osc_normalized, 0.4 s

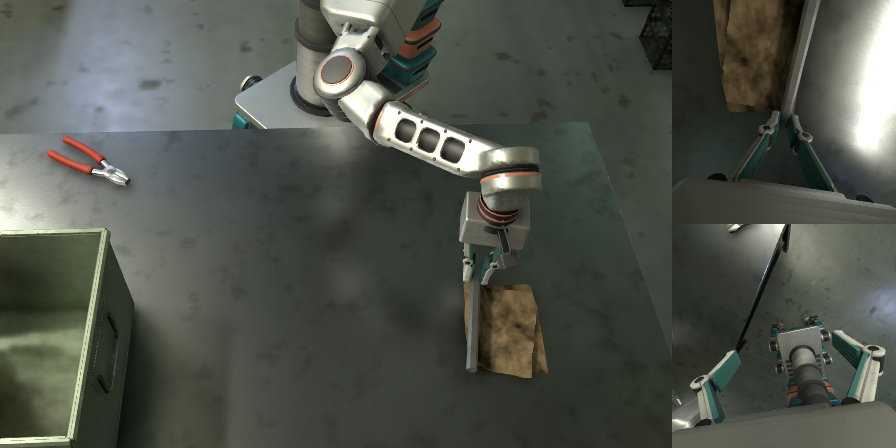R 415 57 278, 0 0 -100, 0 -100 0, 144. L 374 754 37, 0 0 -100, 63 -78 0, 16. Camera 1023 1064 1083, -42 -42 -81, -73 68 2

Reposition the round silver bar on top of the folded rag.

[0.000, 0.000, 0.000, 0.000, 0.000, 0.000, -1.00, 0.003, -0.002, -0.058, 0.002, 0.001, 0.072, 1.00]
